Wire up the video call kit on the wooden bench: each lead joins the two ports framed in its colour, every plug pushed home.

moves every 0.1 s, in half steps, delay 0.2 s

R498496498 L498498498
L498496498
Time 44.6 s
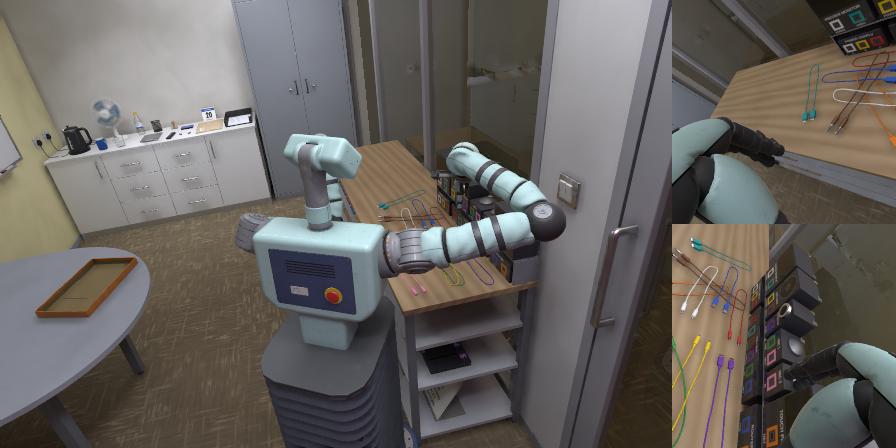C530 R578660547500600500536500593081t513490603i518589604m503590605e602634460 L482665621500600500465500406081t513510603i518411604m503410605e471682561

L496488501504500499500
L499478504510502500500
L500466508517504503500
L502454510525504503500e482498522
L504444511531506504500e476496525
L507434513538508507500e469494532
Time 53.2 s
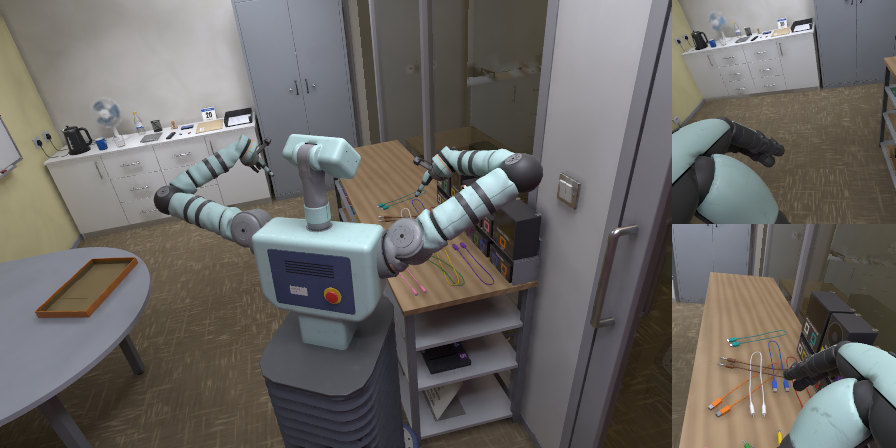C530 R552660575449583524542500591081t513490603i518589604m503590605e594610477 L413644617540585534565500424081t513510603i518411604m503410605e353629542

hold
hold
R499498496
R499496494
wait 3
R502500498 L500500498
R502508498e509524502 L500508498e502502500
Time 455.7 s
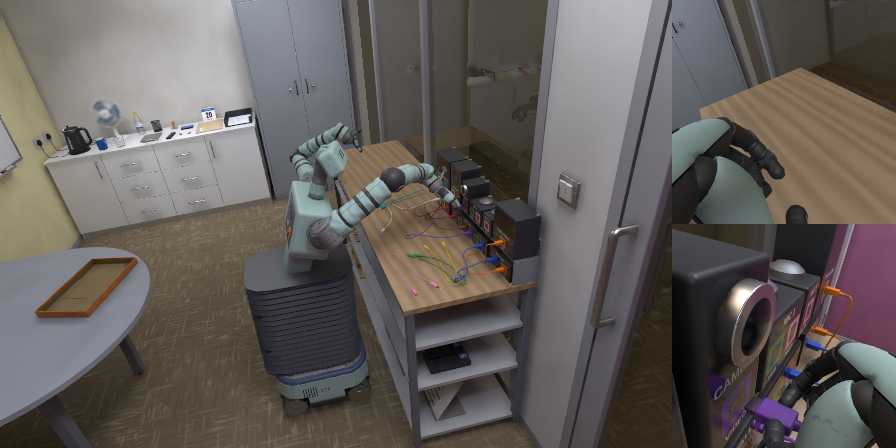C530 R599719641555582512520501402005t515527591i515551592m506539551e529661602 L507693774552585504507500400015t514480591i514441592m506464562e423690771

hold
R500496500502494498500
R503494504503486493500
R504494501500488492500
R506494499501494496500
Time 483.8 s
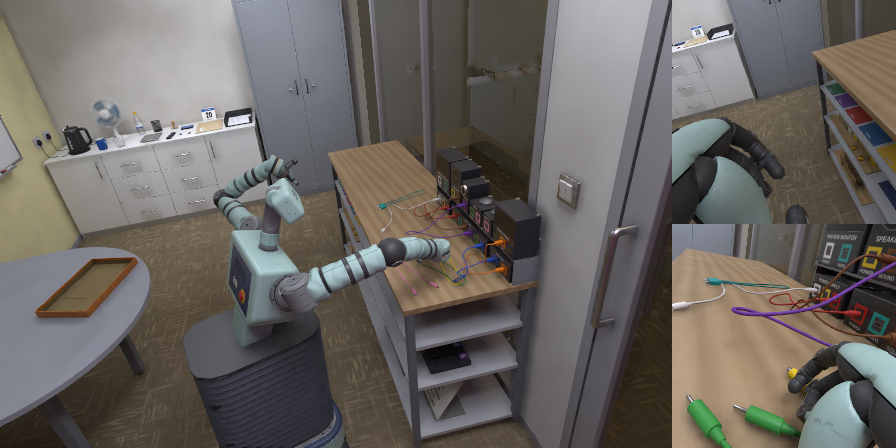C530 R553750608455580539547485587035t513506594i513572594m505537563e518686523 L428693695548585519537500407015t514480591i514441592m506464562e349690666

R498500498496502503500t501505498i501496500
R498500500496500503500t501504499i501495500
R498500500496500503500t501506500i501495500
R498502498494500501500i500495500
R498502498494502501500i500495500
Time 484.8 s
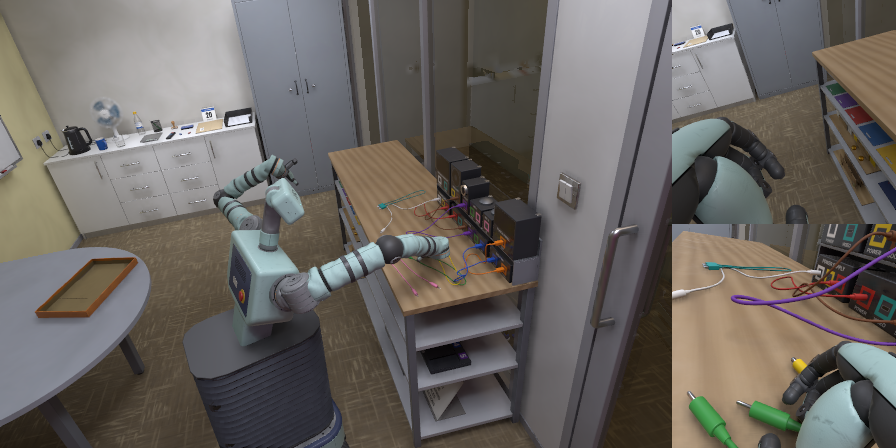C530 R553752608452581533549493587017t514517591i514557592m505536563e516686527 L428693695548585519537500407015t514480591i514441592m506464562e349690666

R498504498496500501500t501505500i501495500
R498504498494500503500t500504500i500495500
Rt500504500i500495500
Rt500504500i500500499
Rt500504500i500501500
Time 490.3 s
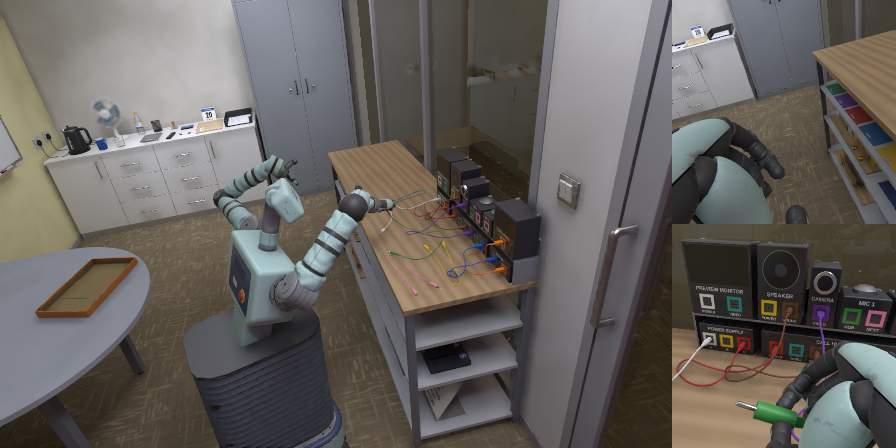C530 R524711637506574567600496496000t511529590i516546591m505538552e493652538 L428693695548585519537500407015t514480591i514441592m506464562e349690666

R508594509491510506500t506517490i503485489
R505592503493504503500t505513494i502488493m500501499
R502588500494502501500t505511495i502490494
R500576498
R497562496
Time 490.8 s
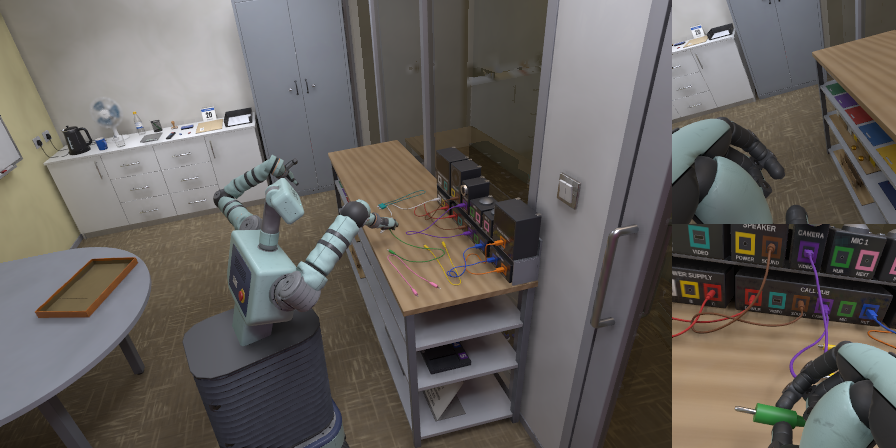C530 R526737640510581558598500483000t510529590i516546591m505538552e492666552 L428693695548585519537500407015t514480591i514441592m506464562e349690666

R497546496t505512494m500499501
R499532496
R499522496
R500512498
R500504498
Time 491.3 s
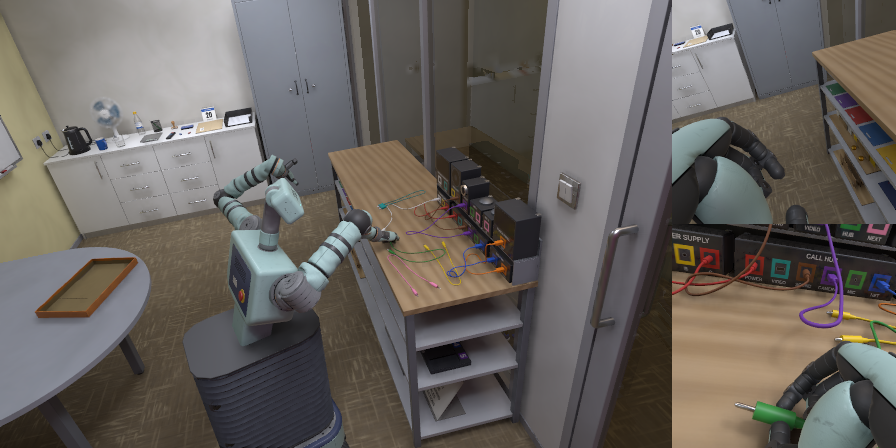C530 R526752640510581558598500482001t511529590i516546592m505538552e494676556 L428693695548585519537500407015t514480591i514441592m506464562e349690666

hold
hold
hold
R497474494494502501500
R496450491488504502500
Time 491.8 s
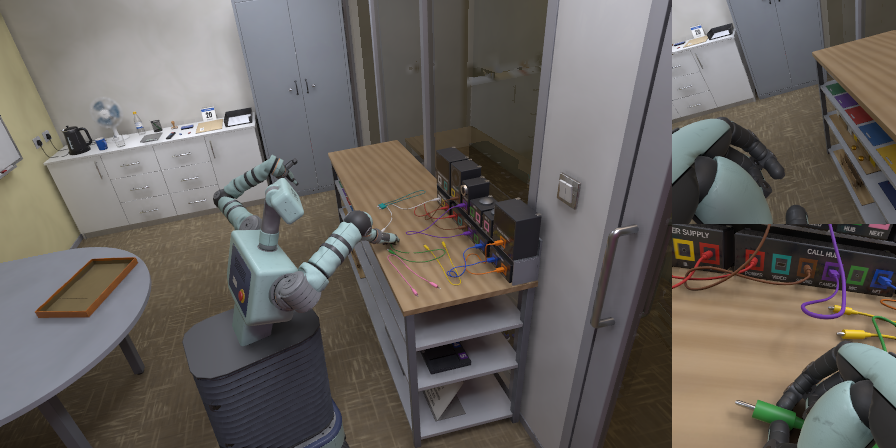C530 R526754640510581558598500482001t512529590i515547592m505538552e494677557 L428693695548585519537500407015t514480591i514441592m506464562e349690666

R498430488486506503500
R495422487484508503500
R495418485487508505500
R497418484491510504500i502490494
R499418482492510501500
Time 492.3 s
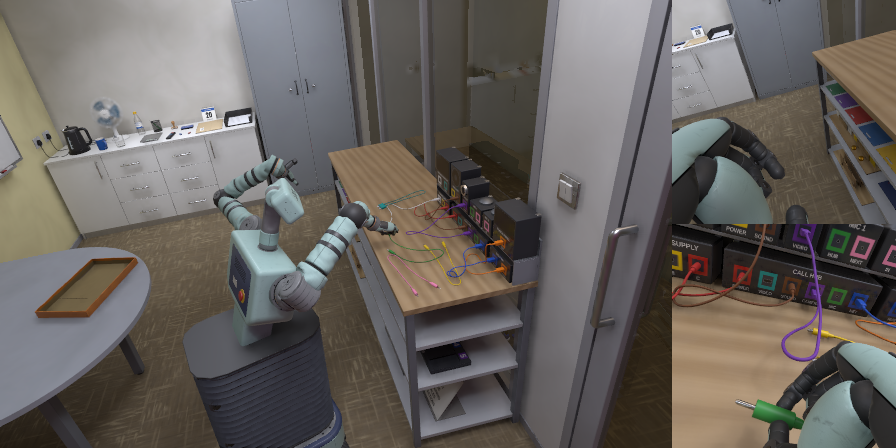C530 R525738637511587547597500477001t512529590i516547592m505538552e491669555 L428693695548585519537500407015t514480591i514441592m506464562e349690666

R498420480494510501500
R498420480496512501500
R499420482496512501500
R499420482496512501500
R501422482496512501500
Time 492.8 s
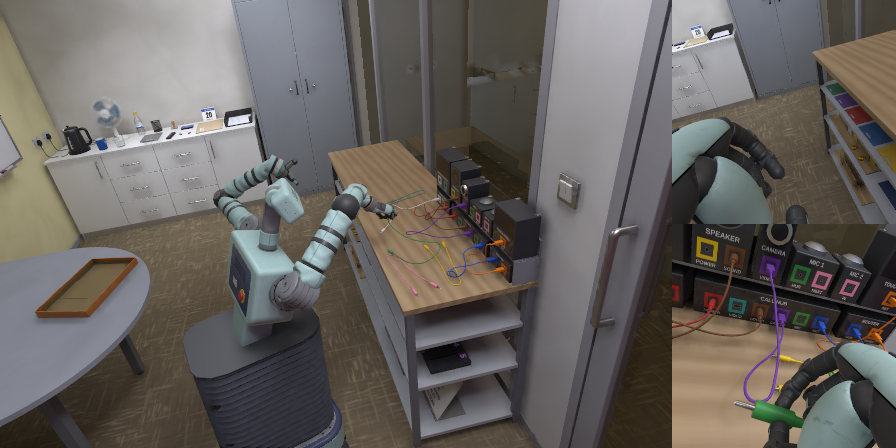C530 R525719633513590541595500469001t512529590i517547592m505538553e486658551 L428693695548585519537500407015t514480591i514441592m506464562e349690666

R501438484496508503500
R500456488498506500500
R499478492
R499492496
R500496498500500500500
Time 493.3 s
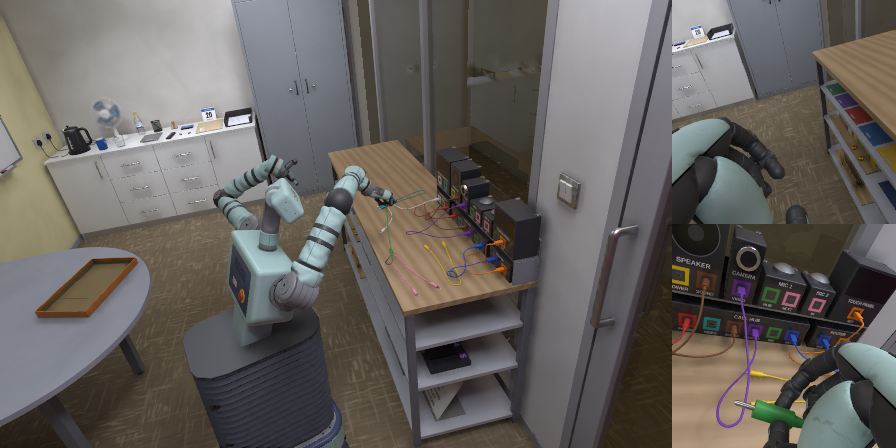C530 R525701629516591537592500460001t512529590i517547592m505538553e482652549 L428693695548585519537500407015t514480591i514441592m506464562e349690666

hold
hold
hold
hold
hold
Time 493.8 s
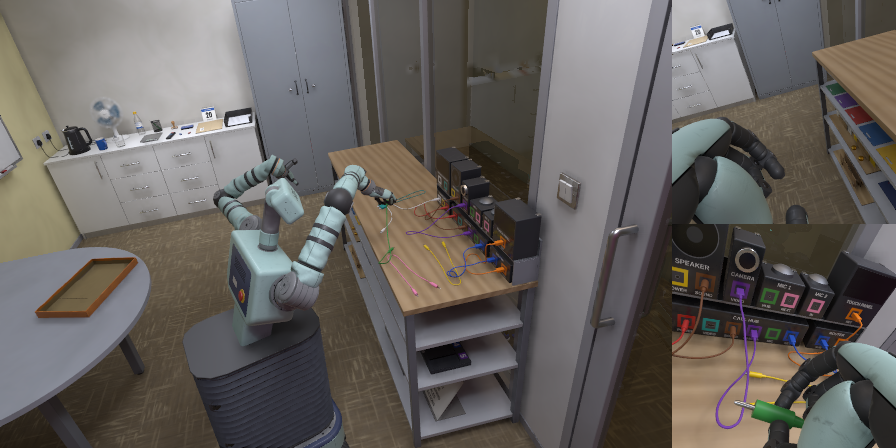C530 R526701629516592537592500460001t512529590i517547592m505538553e481651549 L428693695548585519537500407015t514480591i514441592m506464562e349690666

hold
hold
Rt504512493
hold
hold
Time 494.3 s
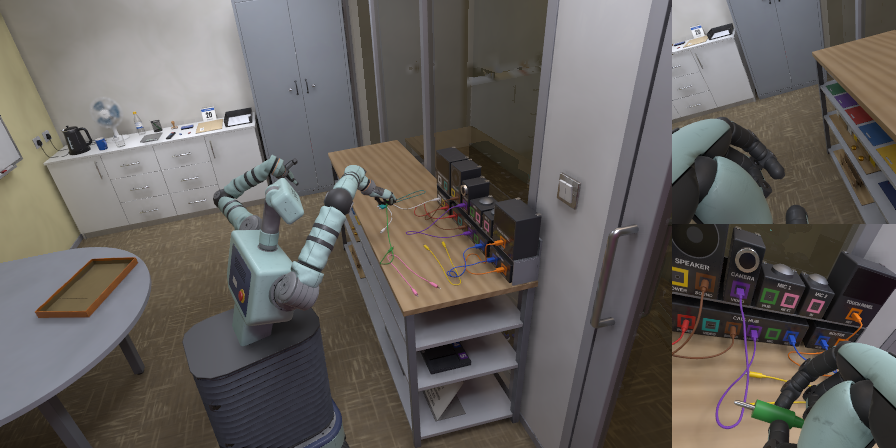C530 R526701629516592537592500460001t512529590i517547592m505538553e481651549 L428693695548585519537500407015t514480591i514441592m506464562e349690666

hold
hold
hold
hold
hold
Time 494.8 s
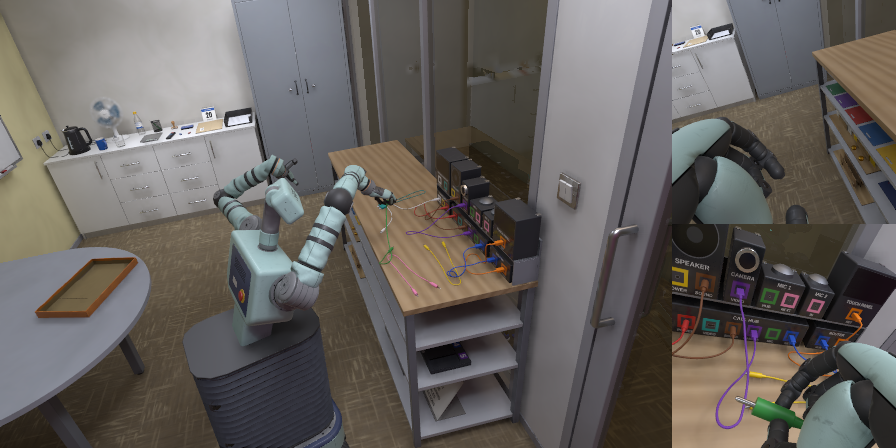C530 R526701629516592537592500460001t513529590i517547592m505538553e481651549 L428693695548585519537500407015t514480591i514441592m506464562e349690666

hold
R500522502502494500500
R504548509506488499500
R507566515507486497500
R506578519509484496500
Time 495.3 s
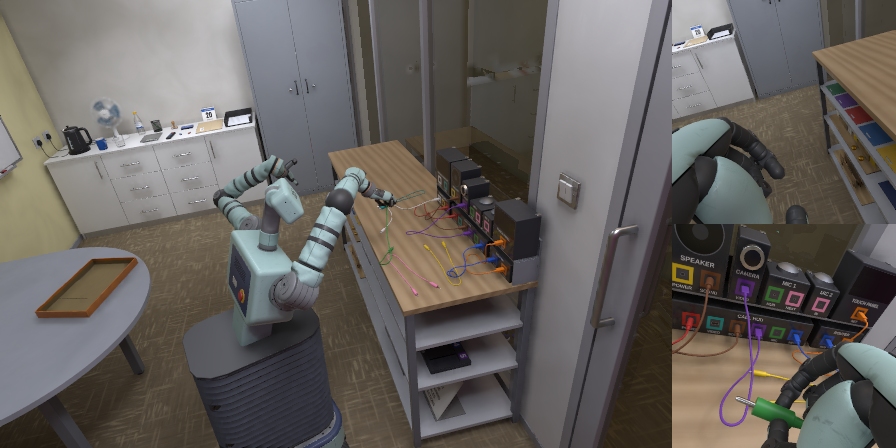C530 R526704630515591538593500463001t513529590i517547592m505538553e482652549 L428693695548585519537500407015t514480591i514441592m506464562e349690666

R504582522509482496500
R506580521510482498500t504514492i501488493
R506580519508484499500t504517490i501486491
R506578519508486499500t504519489i502484489
R506576519510488498500t504520487i503482487
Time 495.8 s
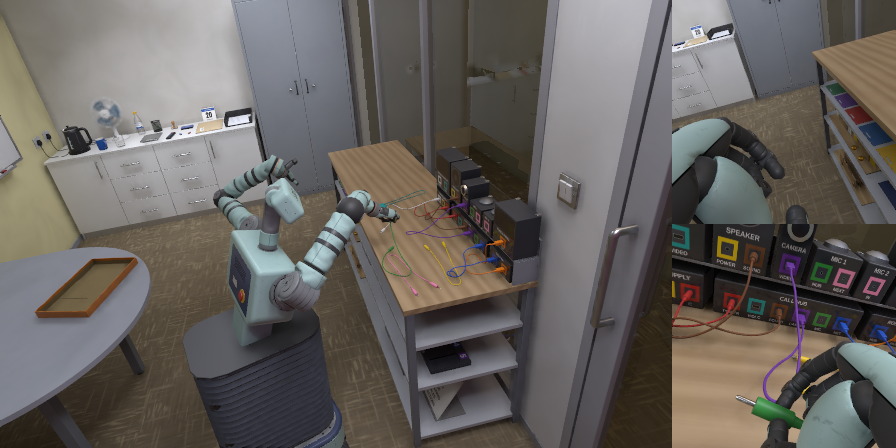C530 R528725636511588547597500476001t513529590i517547592m505538553e490661551 L428693695548585519537500407015t514480591i514441592m506464562e349690666

R506574519510490498500t505522485i504480485
R505562513506494499500t505523484i504479484
R501550506
R500536500502498500500t504521486i504481486
R499526496t504517489i503484489m500501499
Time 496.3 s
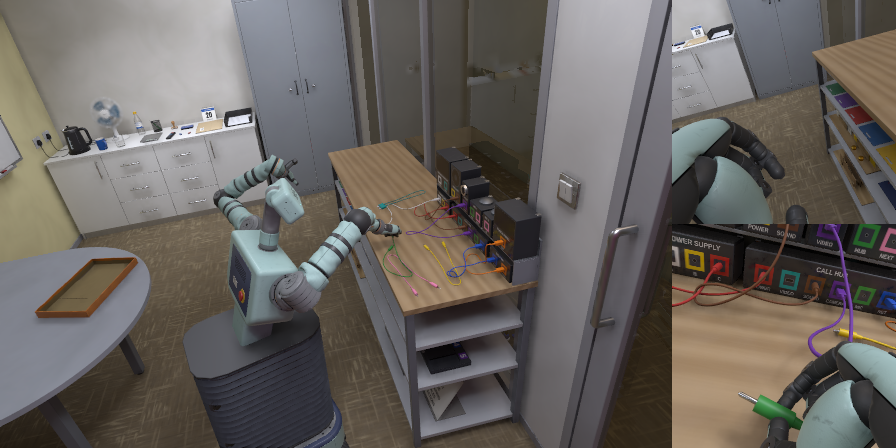C530 R529747642507584553599500486000t514530590i516547592m505538553e494675556 L428693695548585519537500407015t514480591i514441592m506464562e349690666

R499516496t503513493i502488493
R499510496t503511494i502490494
hold
R500498498i502489494m500500501
hold
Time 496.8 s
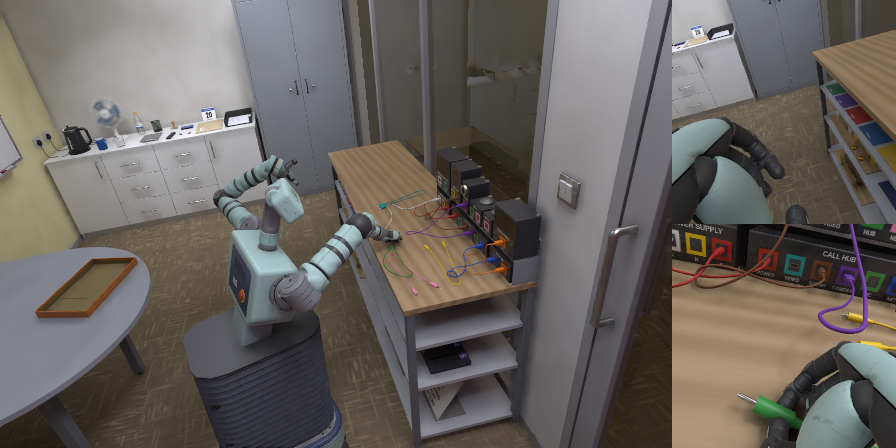C530 R529754642507584554599500487001t514529590i515548592m505538552e495680557 L428693695548585519537500407015t514480591i514441592m506464562e349690666

hold
R497496496t502509496i502491495
Rt500503499i500497499
Rt500499500i499500500
Rt500499500i500501500
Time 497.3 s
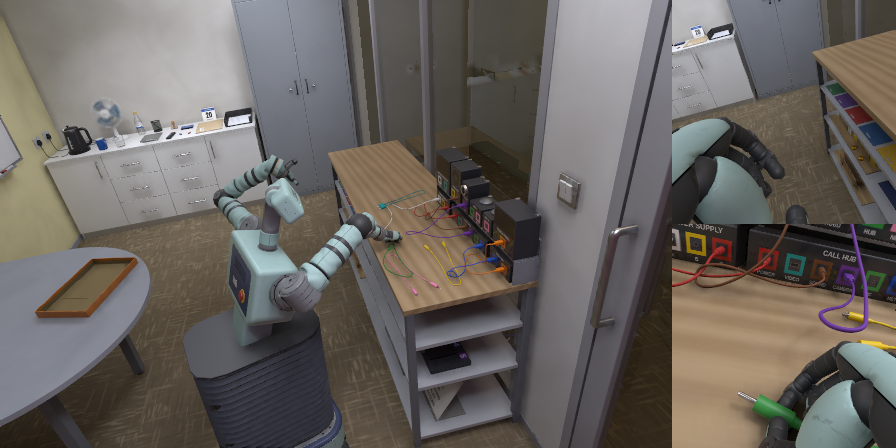C530 R529754643507584554599500487001t515529590i516548592m505538553e495680558 L428693695548585519537500407015t514480591i514441592m506464562e349690666

Rt500498499i500502499
Rt500498499i500502499
Rt500494501i499507499m500499501
Rt500493501i499508499m500498505
Rt500496501i499506500m500498506
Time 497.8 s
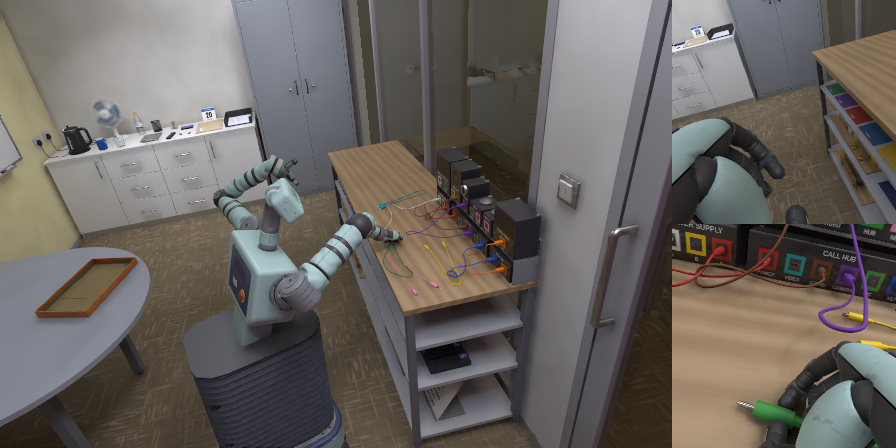C530 R529754643507584554599500487006t514526589i515551592m505538553e495680558 L428693695548585519537500407015t514480591i514441592m506464562e349690666

Rt500499500i500502500m500499506
Rm500500505
R500494498
R500492498
R499490496m500500501
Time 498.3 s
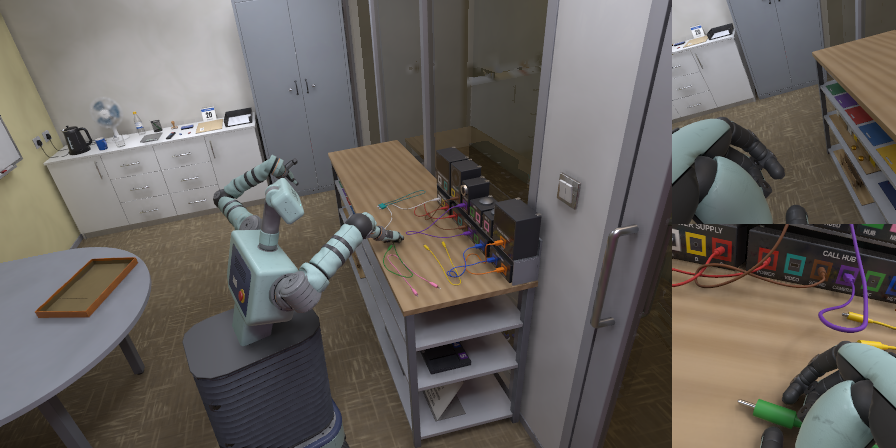C530 R529754643507584554599500487013t514521590i514558592m505536561e495680558 L428693695548585519537500407015t514480591i514441592m506464562e349690666

R499486496
R499474496
R499462494
R497446486
R502438477
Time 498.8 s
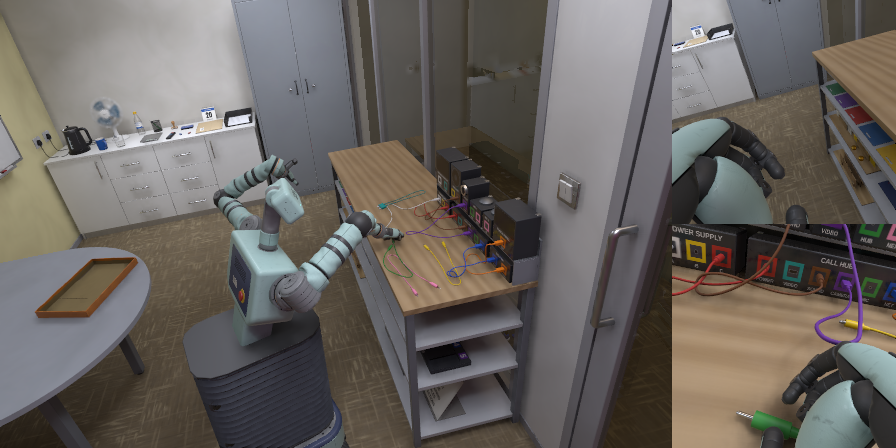C530 R530750642507584554599500487013t514522590i514558592m505536562e495678557 L428693695548585519537500407015t514480591i514441592m506464562e349690666

R533450467502496500500
R565470457504492499500
R584486451502492500500
R588494451502494500500
R588498451502496500500
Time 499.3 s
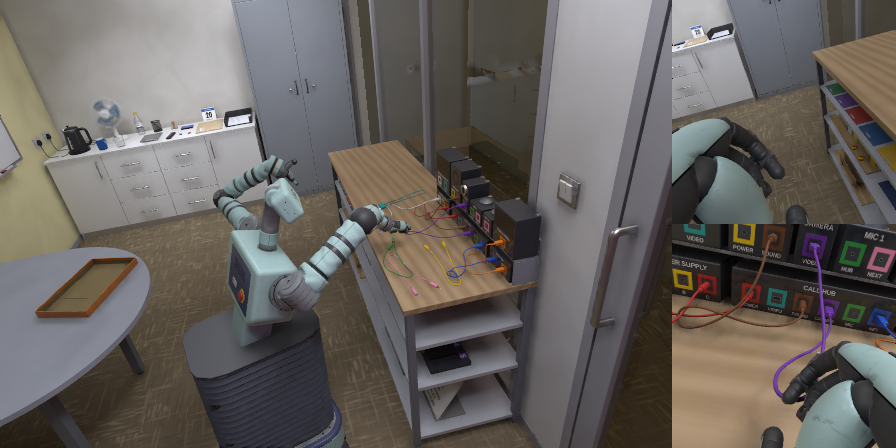C530 R539738635505583556600500491013t514522590i514558592m505536562e499670548 L428693695548585519537500407015t514480591i514441592m506464562e349690666

R588496449502496500500
R588496449502496500500
R588498449502496500500
R588500449502494500500
R582502452502494500500
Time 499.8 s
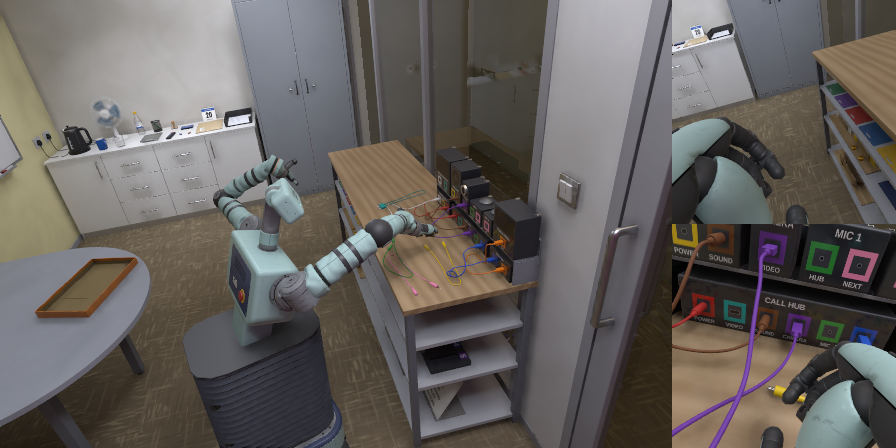C530 R564738622502582557600500495013t514522590i514558592m505536562e510675535 L428693695548585519537500407015t514480591i514441592m506464562e349690666

R558510465502496500500
R531516480502496498500
R513510492502498498500
R501502496
hold
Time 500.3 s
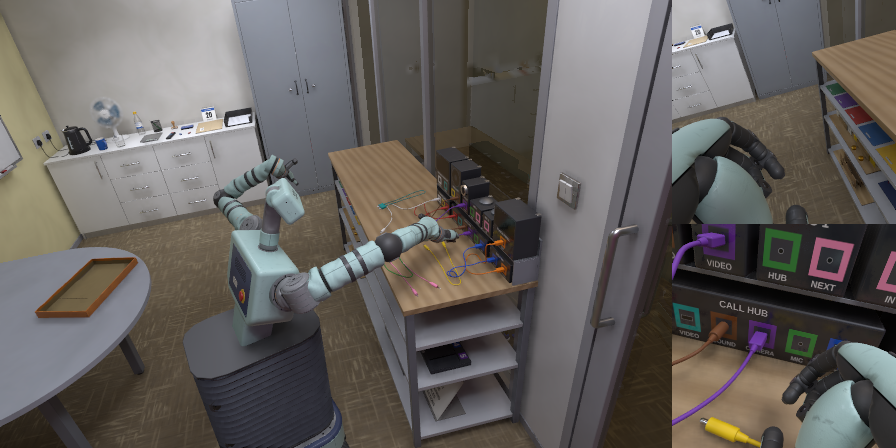C530 R580741613500582558600500500013t514522590i514558592m505536562e516685528 L428693695548585519537500407015t514480591i514441592m506464562e349690666

hold
hold
hold
R495498497
hold
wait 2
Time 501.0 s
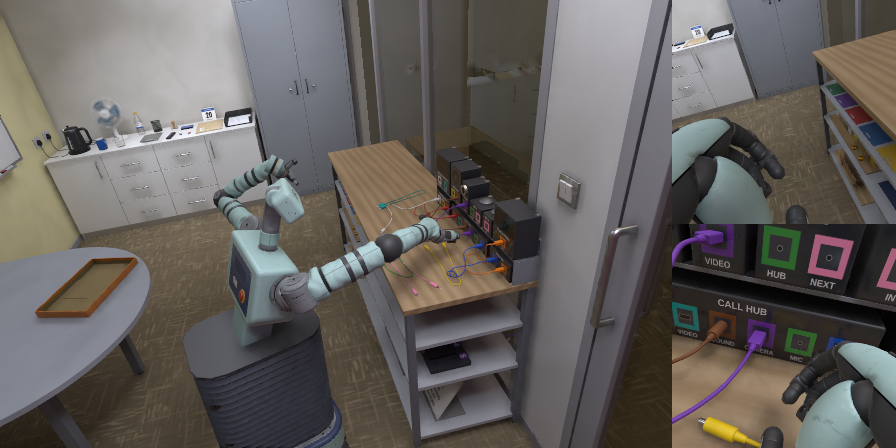C530 R581742613500581558600500500013t514522590i514558592m505536562e516685528 L428693695548585519537500407015t514480591i514441592m506464562e349690666

R498506509
R496514523500498500500
R496522535500494500500
R497528539502494500500
R498530531502496500500
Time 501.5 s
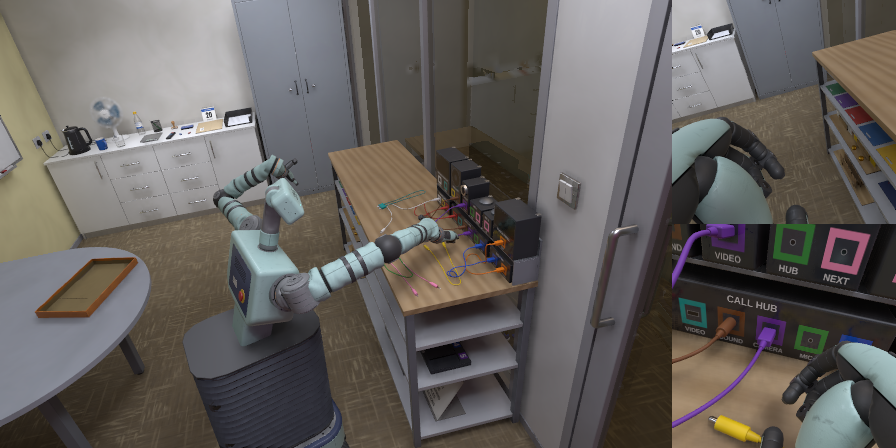C530 R580744617499582558600500501013t514522590i514558592m505536562e515688531 L428693695548585519537500407015t514480591i514441592m506464562e349690666

R498528521
R496524511
R496518503
R495510497500500500500
R495504495
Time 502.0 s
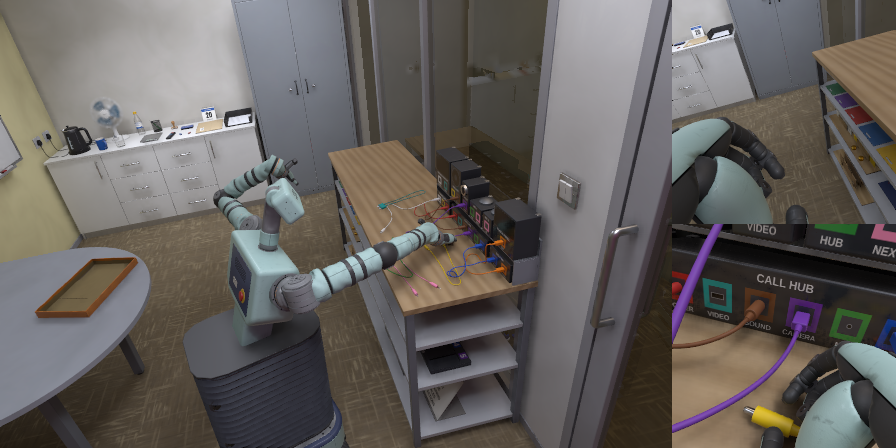C530 R581753624497581558600500504013t514522590i514558592m505536562e513700540 L428693695548585519537500407015t514480591i514441592m506464562e349690666

hold
hold
R497498496
Rt500502500i500497500
Rt500505500i500495500
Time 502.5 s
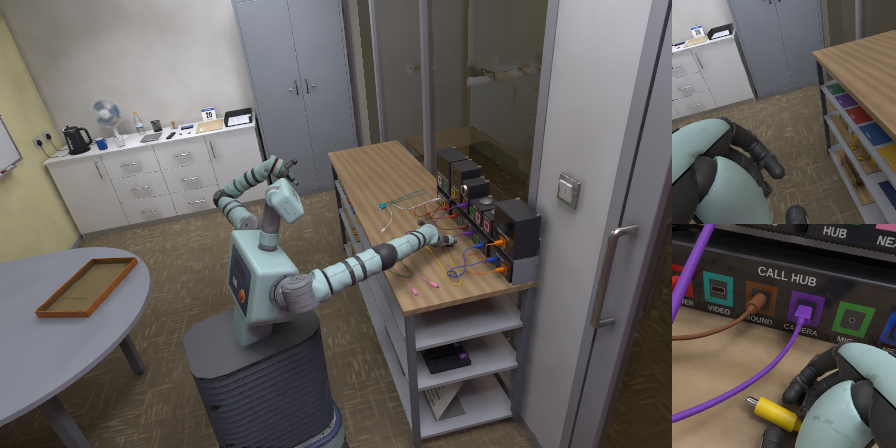C530 R580754624497581558600500504013t514522590i514557592m505536562e512702541 L428693695548585519537500407015t514480591i514441592m506464562e349690666

R495498497
Ri500495500
Rt500502500i500495500
R495498495i500495500
Ri501495500
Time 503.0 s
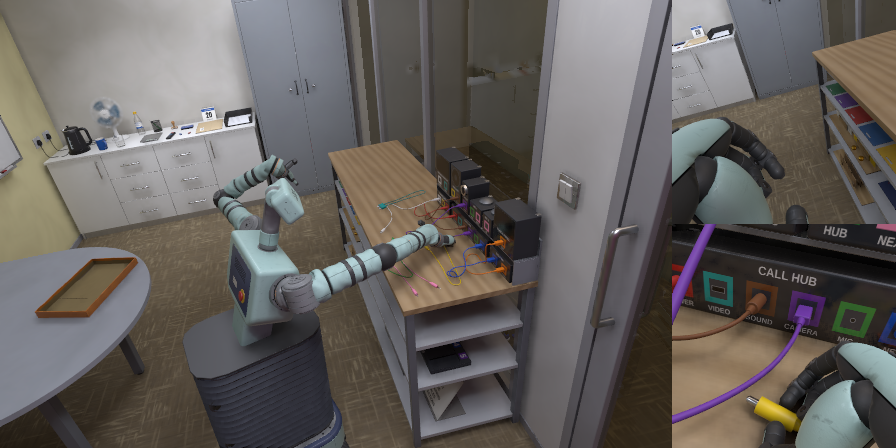C530 R580754624497581558600500504005t514526590i515552592m505536562e512702541 L428693695548585519537500407015t514480591i514441592m506464562e349690666

Rt500498500i500499500
Rt501507496i502492495m500500499
Rt502516491i503485489m500500498
Rt502519489i503484488m500500497
Rt502514493i502488492
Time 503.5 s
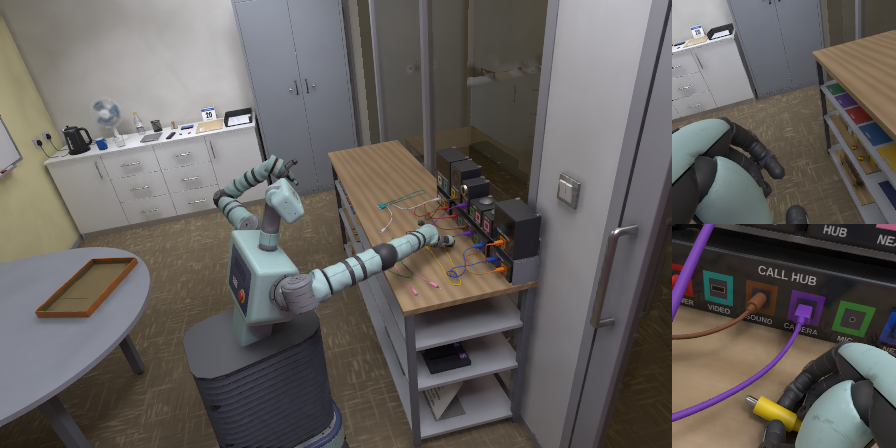C530 R580754624497581558600500504002t515527589i516547591m505536561e512702541 L428693695548585519537500407015t514480591i514441592m506464562e349690666

Rt502515493i502487492m500500497
Rt502513494i502488493
Rt501509496i501491496m500500497
R495496497
Ri502491495m500500498
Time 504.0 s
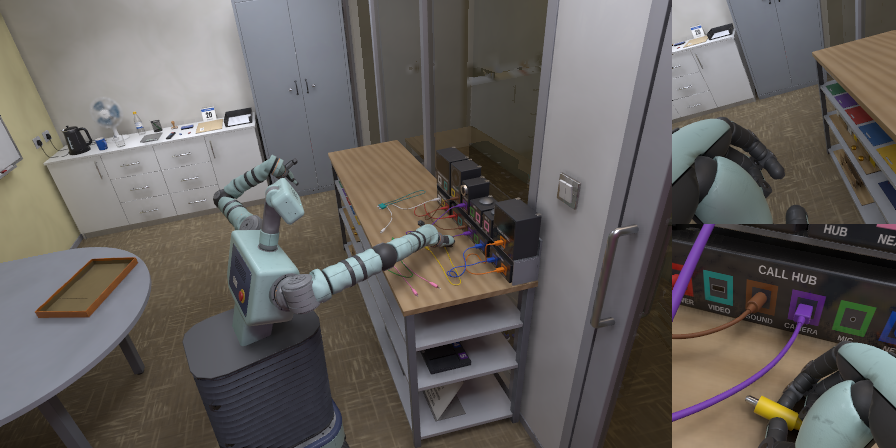C530 R580754624497581558600500504001t515528589i516547591m505536557e512702541 L428693695548585519537500407015t514480591i514441592m506464562e349690666

Rm500500498
hold
R495496495
Rm500501499
R497494493
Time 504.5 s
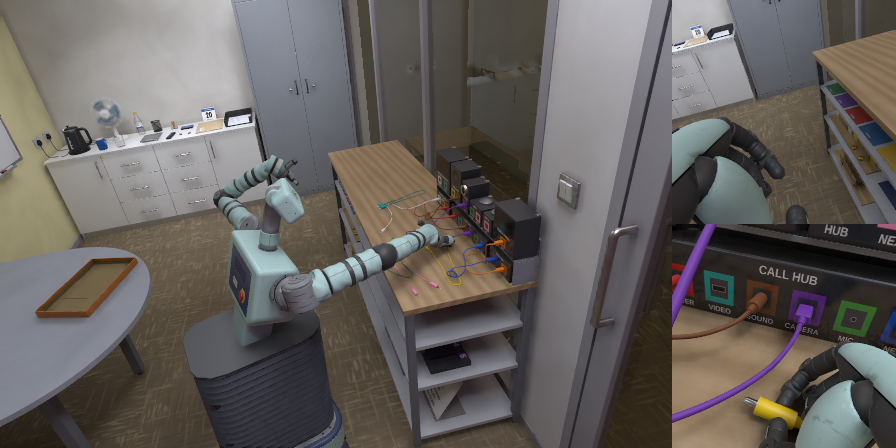C530 R580754624497581558600500504001t514528589i517547592m505536554e512702541 L428693695548585519537500407015t514480591i514441592m506464562e349690666

R496492489
R495486483
R495478474500498500500
R497470472
R496462478
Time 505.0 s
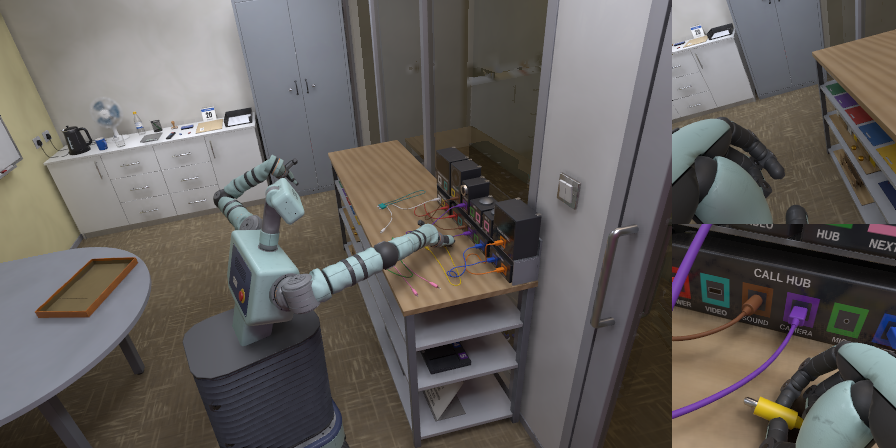C530 R580752622497581558600500504001t514528589i517547592m505537553e513699539 L428693695548585519537500407015t514480591i514441592m506464562e349690666

R497456482
R497454484
R495466487t503509496
R496482491
hold
